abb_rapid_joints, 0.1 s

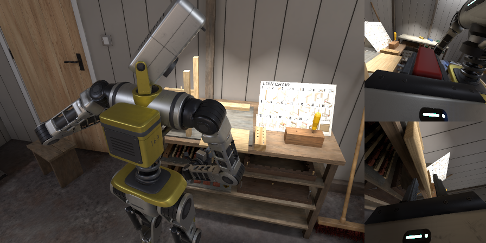R joints 16 17 -84 74 106 86 29, 410 -105 788, 98 -20 2, -2 2 100, 38. L joints -51 43 22 137 -43 63 -93, 209 149 1057, 16 -99 3, -99 -16 0, 42. Torso joints 470. Base. Camera -560 -461 1620, 74 41 -53, 46 -89 -4
T_ROB_R: MoveAbsJ [15.5,17.1,-83.6,73.5,106.5,86.2,29.4], vmax, fine, tool0;
T_ROB_R: g_MoveTo 38.2;
T_ROB_L: MoveAbsJ [-50.6,43.2,22.4,137.2,-42.9,62.7,-93.2], vmax, fine, tool0;
T_ROB_L: g_MoveTo 41.8;
Set_torso [470.3];
Set_base [0.0,0.0,0.0];

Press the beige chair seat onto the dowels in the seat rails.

T_ROB_R: MoveAbsJ [15.4,16.2,-83.2,72.4,107.1,85.5,30.2], vmax, fine, tool0;
T_ROB_L: MoveAbsJ [-50.5,43.1,22.2,137.1,-42.9,62.7,-93.4], vmax, fine, tool0;
T_ROB_L: g_MoveTo 31.8;
Set_torso [471.3];
Set_base [0.2,0.0,0.0];
